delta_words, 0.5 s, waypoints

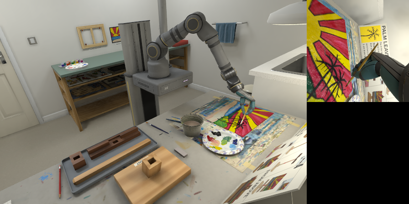R 421 485 755, -23 88 -41, 88 0 -48, 0, tips 13 35 105, 17 44 105, 3 46 106. Base. Camera 551, -4 45 89, 100 10 0

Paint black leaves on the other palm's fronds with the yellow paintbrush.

R right 4 down 8 away 16 ccw 1t499505498i500498499m501495497 B500500500
